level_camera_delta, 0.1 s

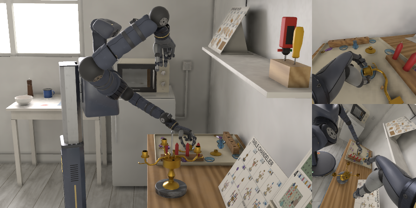R 20 222 1398, 0 100 0, 22 0 98, 96, tips 15 -12 123, 24 106 124, 6 107 125, -10 40 66, -21 39 60. L 205 791 1986, 18 79 -59, -98 15 -10, 36, tips 15 -21 124, 24 -72 125, 6 -72 125, -10 -41 66, -22 -39 60. Base. Camera 829, 0 26 97, 100 -1 0

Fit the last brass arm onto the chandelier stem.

R500500500t500500500i500500500m500500500r500500500l501500500 L500502500500500500500t499500500m500500500r500500499l500500500 B500500500
